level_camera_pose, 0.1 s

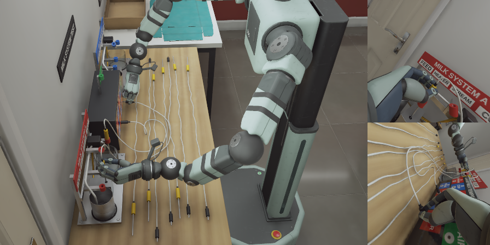R -211 995 1197, -33 94 -2, 7 1 -100, 0, tips 15 29 104, 13 47 106, 6 37 55, -9 32 49. L -233 876 760, -88 -1 47, 47 9 88, 5, tips 13 -31 104, 21 -49 105, 6 -49 106, -9 -37 47. Base. Camera 1039, 1 68 73, 100 -1 0
R447749549467594498507501400000t500500500i500500500m500500500r500500500 L442719440412499547547509588005t500500500i500500500m500500500r500500500 B500500500

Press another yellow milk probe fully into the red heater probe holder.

R448749549467594498507501400000t501520492i504480491 L442721440412500548548509588000t506461474i495523488m498523485
